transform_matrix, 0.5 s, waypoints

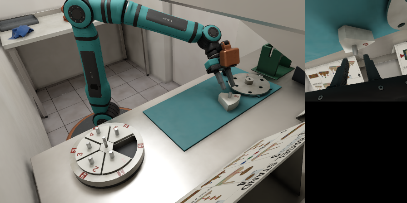R 603 347 91, 71 -24 -66, 32 95 0, 34. Camera 982 -316 583, -64 46 -61, 63 77 -7
matrix: -0.623 0.321 0.713 0.603 0.211 0.947 -0.241 0.347 -0.753 0.001 -0.658 0.091; gripper: 0.034

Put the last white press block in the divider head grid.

matrix: -0.620 0.321 0.716 0.620 0.210 0.947 -0.243 0.341 -0.756 -0.001 -0.655 0.061
